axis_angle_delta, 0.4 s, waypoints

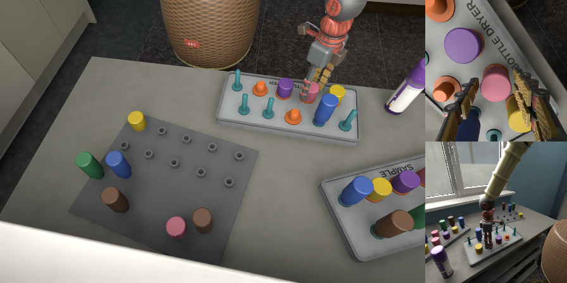R 313 453 66, 1 0 -100, -90 43 -1, 58. Base. Camera 932 406 711, -46 -22 -86, -37 93 -4

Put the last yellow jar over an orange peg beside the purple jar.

position: 0.5 -0.7 3.3
base: 0.0 0.0 0.0
